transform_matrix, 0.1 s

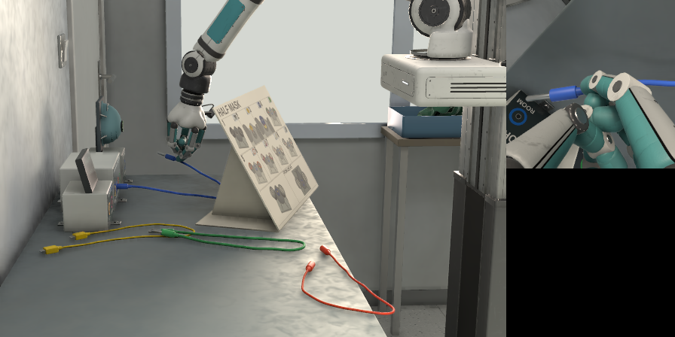R 644 -318 64, 21 -8 -97, 10 99 -6, 13, tips 0 31 91, 5 -8 145, 1 5 143, 7 -3 125, 18 3 107. Base. Camera 616 1827 515, -8 -97 -22, -100 8 1
matrix: -0.972 0.096 0.213 0.644 0.080 0.993 -0.083 -0.318 -0.220 -0.063 -0.973 0.064; gripper: 0.013; thumb: 0.000 0.031 0.091; index: 0.005 -0.008 0.145; middle: 0.001 0.005 0.143; ring: 0.007 -0.003 0.125; little: 0.018 0.003 0.107
base: 0.000 0.000 0.000

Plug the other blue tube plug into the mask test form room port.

matrix: -0.965 -0.107 0.240 0.664 -0.121 0.992 -0.046 -0.322 -0.233 -0.073 -0.970 0.049; thumb: 0.000 0.027 0.099; index: 0.000 0.000 0.141; middle: 0.000 0.001 0.141; ring: 0.008 -0.012 0.116; little: 0.021 0.007 0.098
